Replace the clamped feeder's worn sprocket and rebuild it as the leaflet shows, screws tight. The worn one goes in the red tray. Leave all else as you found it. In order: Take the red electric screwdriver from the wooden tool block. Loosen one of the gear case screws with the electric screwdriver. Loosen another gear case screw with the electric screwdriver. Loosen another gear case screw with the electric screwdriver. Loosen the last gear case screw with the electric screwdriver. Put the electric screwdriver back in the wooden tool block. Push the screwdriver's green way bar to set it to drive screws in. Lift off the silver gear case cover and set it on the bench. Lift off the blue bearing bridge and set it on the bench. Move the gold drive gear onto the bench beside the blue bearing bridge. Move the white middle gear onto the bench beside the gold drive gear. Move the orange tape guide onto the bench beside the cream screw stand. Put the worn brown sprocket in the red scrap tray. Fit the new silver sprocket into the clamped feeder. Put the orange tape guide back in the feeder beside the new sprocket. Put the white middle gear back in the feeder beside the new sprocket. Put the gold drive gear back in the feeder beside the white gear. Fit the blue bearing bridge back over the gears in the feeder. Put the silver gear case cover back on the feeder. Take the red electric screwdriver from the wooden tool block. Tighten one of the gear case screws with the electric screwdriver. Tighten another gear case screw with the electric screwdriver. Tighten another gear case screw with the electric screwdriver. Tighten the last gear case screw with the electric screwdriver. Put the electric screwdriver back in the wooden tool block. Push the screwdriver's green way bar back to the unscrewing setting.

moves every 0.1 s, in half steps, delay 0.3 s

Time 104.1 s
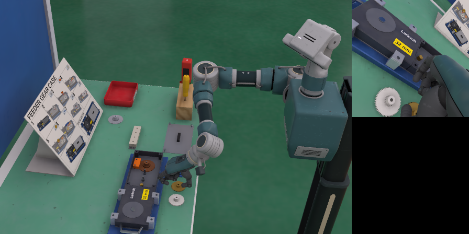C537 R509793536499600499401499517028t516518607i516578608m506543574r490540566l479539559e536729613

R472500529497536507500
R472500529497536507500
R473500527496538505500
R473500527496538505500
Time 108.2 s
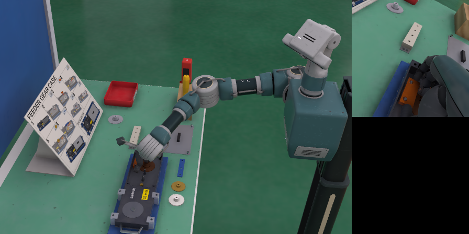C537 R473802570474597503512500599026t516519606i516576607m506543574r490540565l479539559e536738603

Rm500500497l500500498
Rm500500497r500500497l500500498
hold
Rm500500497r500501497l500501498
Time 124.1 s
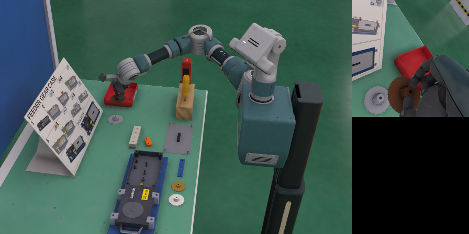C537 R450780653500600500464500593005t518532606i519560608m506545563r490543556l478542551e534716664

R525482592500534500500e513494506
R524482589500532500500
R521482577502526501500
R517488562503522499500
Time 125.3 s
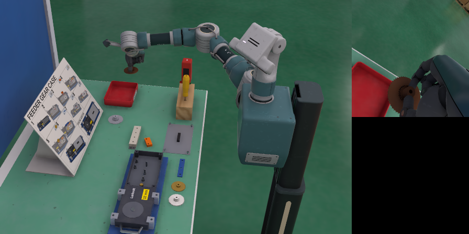C537 R460773696500600500514500599005t518532606i519560608m506545563r490543556l478542551e540716667

hold
hold
R503496497
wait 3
R492514499
R479534497
R469552497500498500500
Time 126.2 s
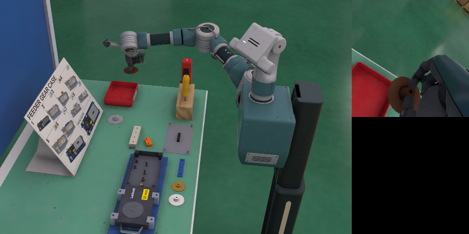C537 R460773696500600500514500599005t518532606i519560608m506545563r490543556l478542551e541716667

R463560499
R465562500
R470560498499498502500
R482552496
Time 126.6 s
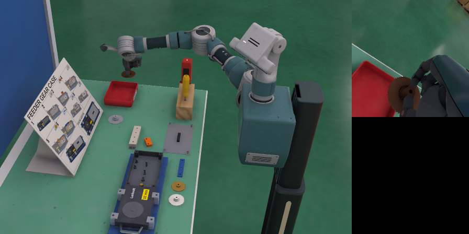C537 R456780696500600500513500599005t518532606i519560608m506545563r490543556l478542551e536718665

R493544497
R499540497
R501540498
R501536498
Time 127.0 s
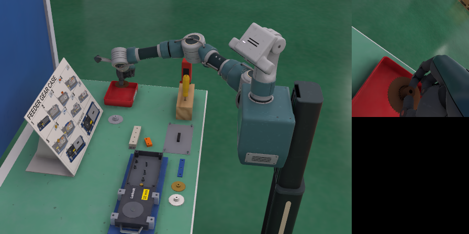C537 R449793696500600499512501599005t518532606i519560608m506545563r490543556l478542551e527724660

R502528496
R502516496
R503510497
R503508497
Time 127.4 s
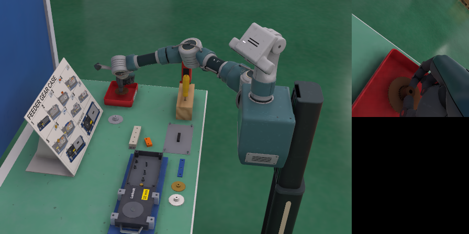C537 R448803697500600499512501599005t518532606i519560608m506545563r490543556l478542551e525729658

R503506499
R503502499
hold
hold
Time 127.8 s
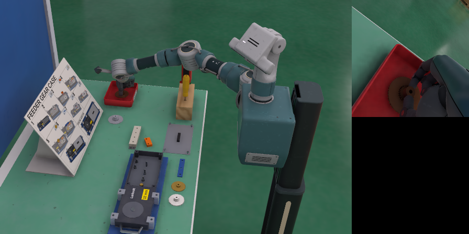C537 R448806696500600499512501599005t518532606i519560608m506545563r490543556l478542551e524731657

Rt500504498i500496498
Rt500501500i500499500
Rt500499500i500501500
Rt500498500i500502500
Rt500497500i500502500
Rt500497500i500503500
Rt500496500
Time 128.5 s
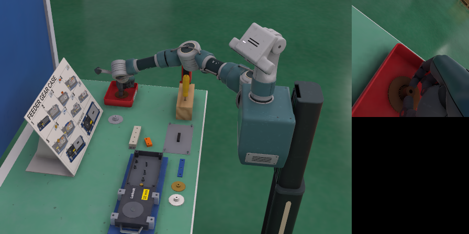C537 R448807696500600500512500599007t518531607i518561609m506545563r490543556l478542551e524731657

Rt500499500i500503500m500499504r500498504l501498502
Rm500498507r500499504l500499503
Ri499501499m500498507r500498507l501498506
Rm500500507l500499504
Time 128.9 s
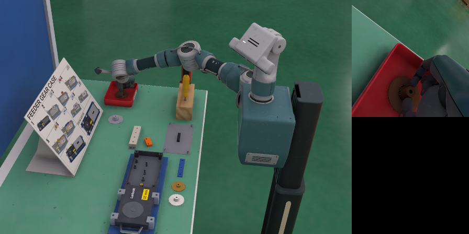C537 R448807697500600500512500599012t518527607i518564609m506545563r490543556l478542551e524731657

Rm500500505r500500503
Rr500500502l500500502
Rr500500502
hold
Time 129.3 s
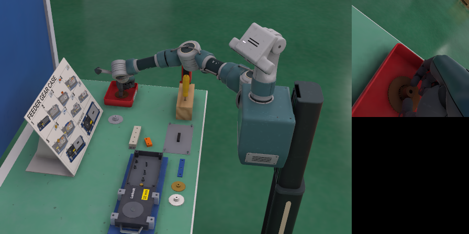C537 R448807697500600500512501599011t518528607i518566608m506543572r490541563l478540557e524731657

R503488497r500500502l500500501
R503468497r500499501
R503450497
R502440496l501499501
R502444490500496500500t500499500i500501500
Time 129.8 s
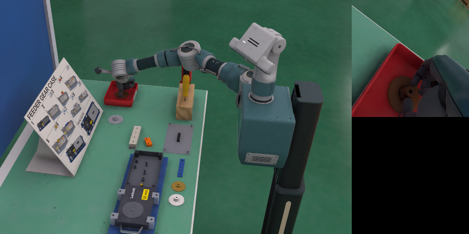C537 R448806697500600500512501599011t518528607i517566608m506543574r490541565l478540558e525731657

R501456477500488500500
R501470463500478500500
R499482452500468500500
R500492445501462498500e524488515
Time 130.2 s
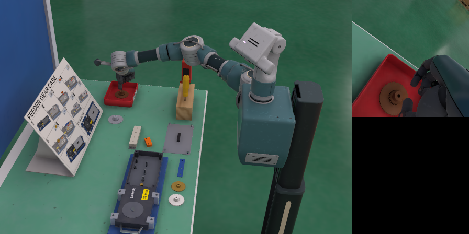C537 R448795696499600500511500599012t518528607i517566608m506543574r490540566l479539560e527725659

R501494444500462500500e522488514
R499496443500462500500
R499496443500462500500
R500496441500462500500
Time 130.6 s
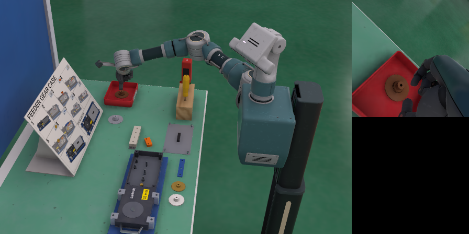C537 R448791687500600500489500599013t518527607i517567608m506543574r490540566l479539560e533722663

R499494443500462500500
R499494443500462500500
R501496444499462502500
R500496441497462501500
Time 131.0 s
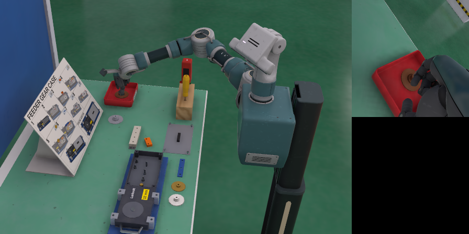C537 R447790674500600500461500592013t518527607i517567608m506543574r490540566l479539560e537720666

R499494443500462500500
R498496445500462500500
R500498445500462500500
R501508452500468500500
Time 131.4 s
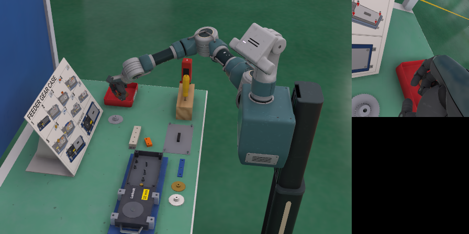C537 R447789662500600500436500577013t518527607i517567608m506543574r490540566l479539560e541720668

R501520463500478500500
R501528477500486500500
R501524487
R502516495e496502498
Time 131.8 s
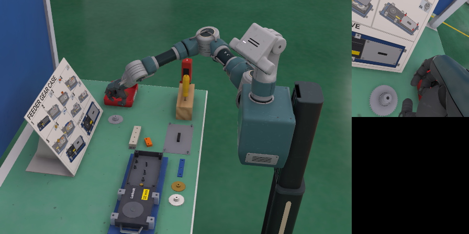C537 R446790651500600500418500557013t518527607i517567608m506543574r490540566l479539560e542720668

Re498498499
R501500498
hold
hold
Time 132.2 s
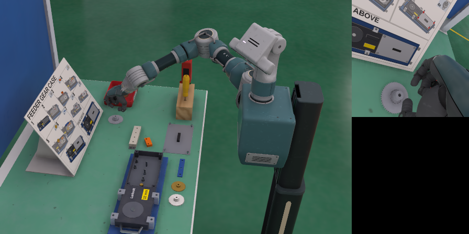C537 R446795648500600500414500552013t518527607i517567608m506543574r490540566l479539560e541722668

hold
R500510500
R498524504
R498534504
R498534504
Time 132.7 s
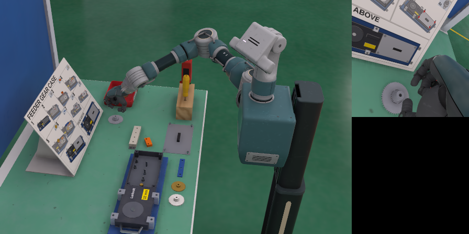C537 R446795648500600500414500552013t518527607i517567608m506543574r490540566l479539560e540722668

R498530504
R500528500
R501522498
R501514498
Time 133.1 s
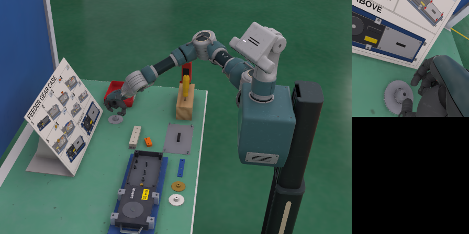C537 R445802650500600500414500552013t518527607i517567608m506543574r490540566l479539560e539724667

R503506499
hold
hold
Rt499503500i500497500
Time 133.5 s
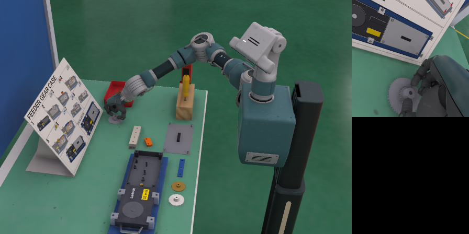C537 R445807650500600500414500552013t518527607i517567608m506543574r490540566l479539560e538726666

Rt500505500i501495500
hold
Ri500495500
Rt500499500i500495500
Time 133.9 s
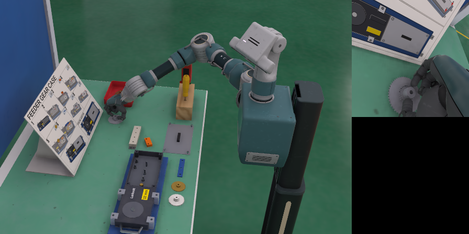C537 R445807650500600500414500552011t517529607i517565608m506543574r490540566l479539560e538726666

Rt500496500i500497500
Rt500500498i501498498l500500499
Rt500505497i501497497m500500497r500500497l500500498
Rt500508497i501494497l501500497
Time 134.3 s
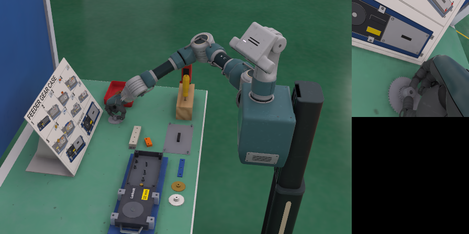C537 R445807650500600500414500552006t518531607i518560608m506543574r490540566l479539560e538726666

Rm500500497r500500497
Rt501507498i501492497m500500497r500500497l501501497
Rm500500497r500500497
Rt501507497m500500497r500500497l500500498
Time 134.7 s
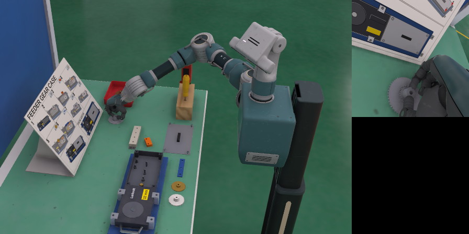C537 R445807650500600500414500552005t518532606i518560607m506543571r490540563l479539557e538726666

R501498498m500500497r500500497l500500498
R501492498
R502486496m500500497r500501498l500501498
R502478496
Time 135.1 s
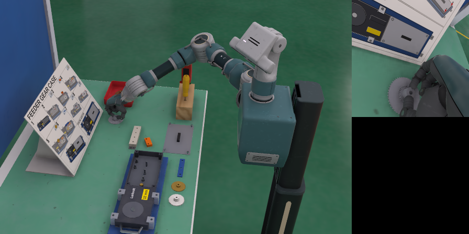C537 R445807650500600500414500552004t518532606i518559608m506543567r490540560l479539554e538726666

R503472499
R503458499m500501498r499501499l500501499
R502446496
R499440487
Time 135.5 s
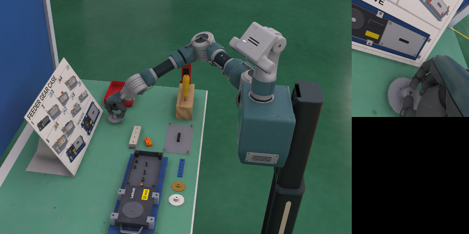C537 R445804650500600500415500552004t518532607i518560608m506543564r491540558l479540552e538725666

R500446474500498500500m500501500r500501499l500501499e499474497
R500464445500494500500e486478492
R497480418500490500500
R495492402500486500500r500502499
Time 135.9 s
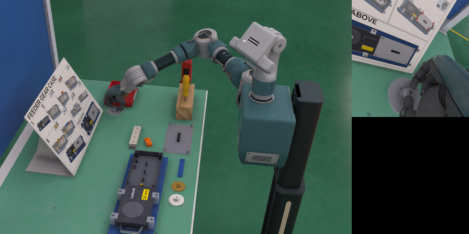C537 R445793648500600500414500552005t518532607i518560608m506544563r490541557l478541552e540722667

R495498397500486500500
R495498395500486500500
R496498398500486500500
R498498414500488500500
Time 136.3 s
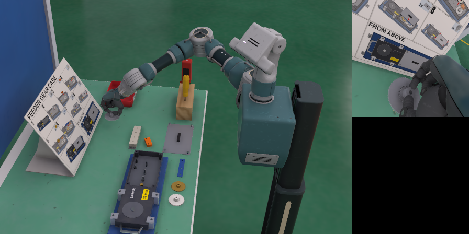C537 R443790631500600500410500544005t518532607i518560608m506545563r490543556l478542551e535719664

R497498431498490499500
R499498452498494499500
R501498468500496500500
R501498483
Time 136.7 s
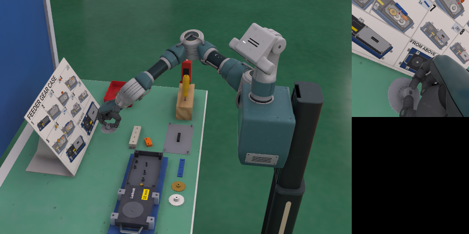C537 R442790611500600500407500536005t518532607i518560608m506545563r490543556l478542551e526719658

hold
hold
hold
B496499500
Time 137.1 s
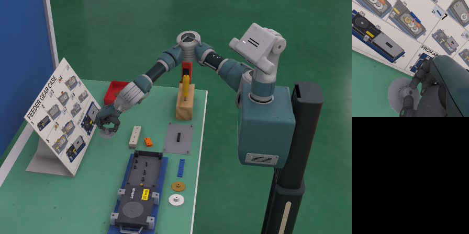C537 R442790605500600500406500533005t518532607i518560608m506545563r490543556l478542551e522719655

B486495501
R505496498 B473489501
B460484501
B451481501
B446480501
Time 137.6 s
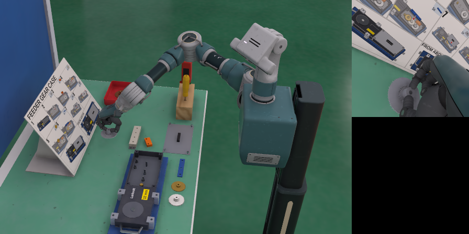C537 R445790606501600500406501533005t518532607i518560608m506545563r490543556l478542551e524719656

B446479501
B450481502
B458484502
B470488501
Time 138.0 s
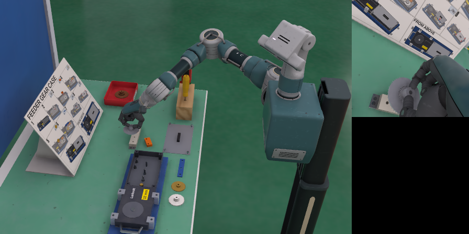C537 R468789612500600500406500533005t518532607i518560608m506545563r490543556l478542551e545719661

B483493500
Rt499506497i502491495
hold
hold
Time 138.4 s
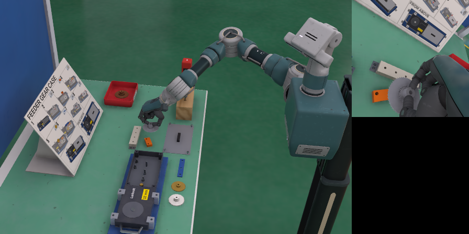C537 R486789616500600500405500532005t518532607i518560608m506545563r490543556l478542551e563719666

hold
hold
hold
hold
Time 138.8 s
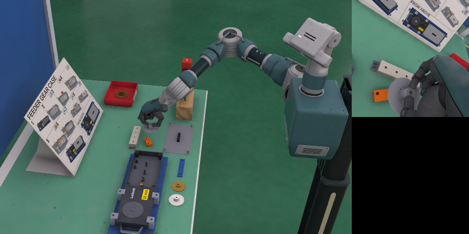C537 R484790615500600500405501532005t517532606i519560608m506545563r490543556l478542551e564719666

hold
R500498476500498500500
R500498450500494500500
R498500420502490501500
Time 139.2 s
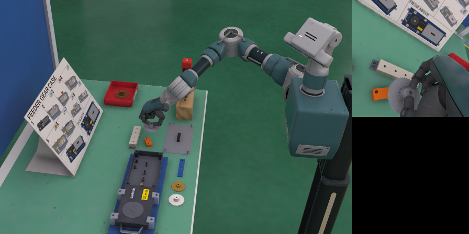C537 R485790616500600500405500532005t517532606i519560608m506545563r490543556l478542551e565719666

R495502402502486501500
R493502392500486500500
R493500390500486500500
R496500394500486500500
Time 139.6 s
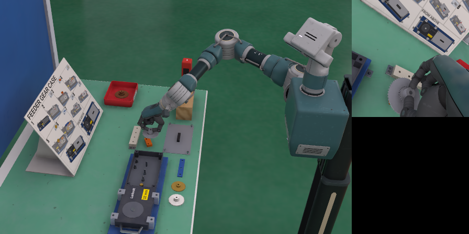C537 R485790604500600500404500527005t517532606i519560608m506545563r490543556l478542551e560719662

R497500403500486500500
R498502425499488502500
R499506447499492502500
R499510471
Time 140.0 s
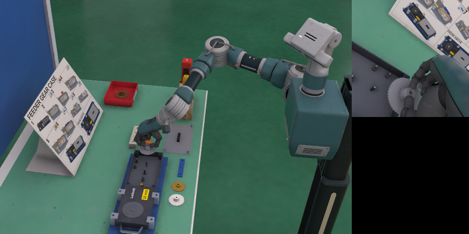C537 R483791580500600500401500516005t517532606i519560608m506545563r490543556l478542551e549721648

R500512485
R503508493
hold
hold
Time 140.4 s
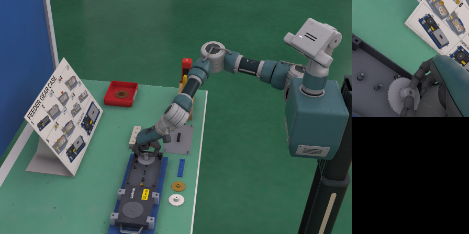C537 R482792571500600500401500512005t517532606i519560608m506545563r490543556l478542551e545722640

R501500498
R501500498
R501502498
R503504499
R503504499
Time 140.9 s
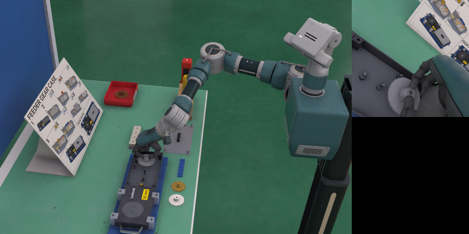C537 R482793570500600500401500512005t517532606i519560608m506545563r490543556l478542551e545723639

R501504498
R501504498
R503504499
R503504499
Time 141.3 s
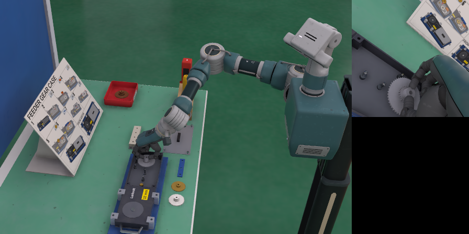C537 R482794570500600500401500512005t517532606i519560608m506545563r490543556l478542551e545724639

R503504499
R501502498
hold
Rt501506497
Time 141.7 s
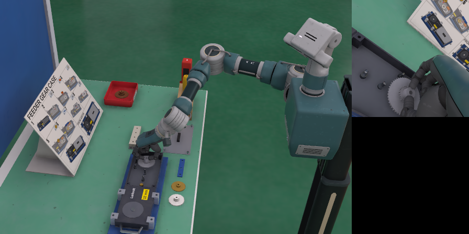C537 R482796571500600500401500512005t517532606i519560608m506545563r490543556l478542551e545724639

hold
hold
hold
hold
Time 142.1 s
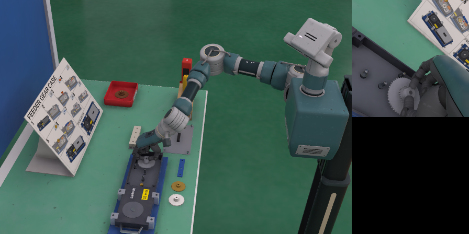C537 R482796571500600500401500512005t517532606i519560608m506545563r490543556l478542551e544725639

R499498497
hold
hold
R501508498
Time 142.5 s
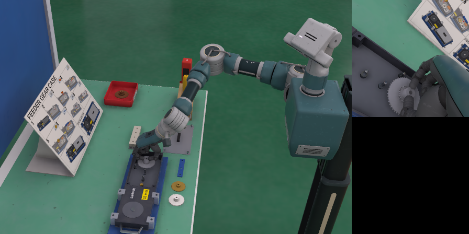C537 R482796571500600500401500512005t518532607i519559608m506545563r490543556l478542551e544725639

R501514498
R500518500
R501518498
R501514498
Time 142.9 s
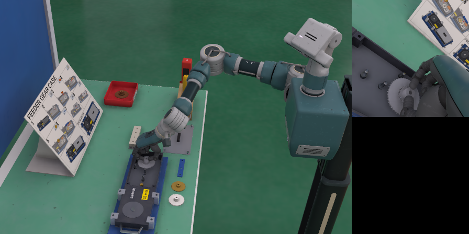C537 R482797571500600500401500512005t518532607i519559608m506545563r490543556l478542551e544725639

R501510498t501505498i501494497
Rt500502499i500498499
Rt500499500i500501500
R499502497501500498500i500502500
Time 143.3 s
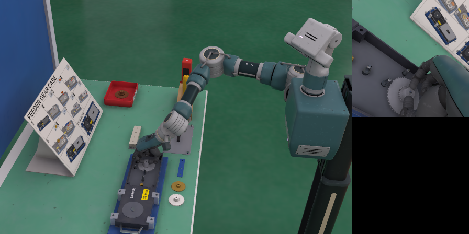C537 R482800571500600500401500512005t518532607i519559608m506545563r490543556l478542551e544727638

Rt500497500i500502500
R501500498t500497501i500503500
Rt499495500i499506500m500499502r500499501l500499501
Rt499496500m500499505r500499502
